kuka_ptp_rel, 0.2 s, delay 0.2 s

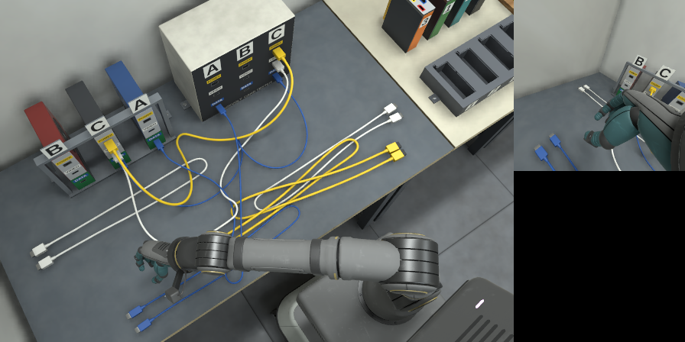R joints -82 10 -30 97 0 28 47, 355 439 162, -12 44 -89, 96 28 1, 14, tips 13 21 104, 13 58 105, 5 37 62. Torso joints 443. Base. Camera 85 353 1127, 32 -21 -92, -54 -84 0

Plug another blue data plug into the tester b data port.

PTP_REL {A1 -9.27, A2 6.36, A3 -8.85, A4 2.93, A5 -2.71, A6 -6.40, A7 13.32}
GRIP(13.4)
